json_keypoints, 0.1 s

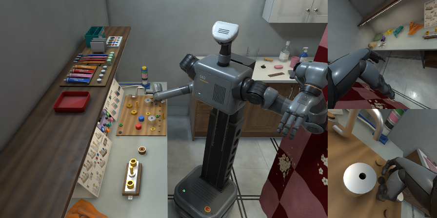R -17 -596 9, 0 -1 -100, -72 -69 0, 18, tips 17 22 107, 26 70 109, 6 44 75, -13 40 67. L 266 442 545, 0 0 -100, -100 0 0, 96, tips 17 13 122, 29 -106 123, 6 -107 125, -18 -107 121. Base. Camera 1124 594 1158, -58 -56 -60, -69 72 0
{"right": {"points": [-17.1, -595.4, 128.6, -3.3, -582.9, 8.5, -30.5, -609.1, 8.6], "thumb": [17.0, 22.5, 107.2], "index": [26.1, 69.6, 108.5], "middle": [5.6, 43.8, 74.7], "ring": [-13.1, 40.3, 66.6]}, "left": {"points": [265.7, 442.4, 664.5, 207.7, 441.9, 544.5, 323.7, 441.9, 544.5], "thumb": [16.9, 12.7, 121.9], "index": [29.1, -106.0, 123.5], "middle": [5.6, -106.9, 124.6], "ring": [-18.0, -107.0, 121.0]}, "base": [0.0, 0.0, 0.000]}

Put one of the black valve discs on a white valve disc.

{"right": {"points": [-17.1, -595.8, 126.5, -4.8, -584.3, 6.5, -29.0, -607.6, 6.5], "thumb": [18.0, 26.0, 106.7], "index": [26.0, 66.6, 108.0], "middle": [5.6, 43.8, 72.8], "ring": [-13.1, 40.4, 64.6]}, "left": {"points": [265.8, 441.5, 664.9, 207.8, 441.1, 544.9, 323.8, 441.1, 544.9]}}
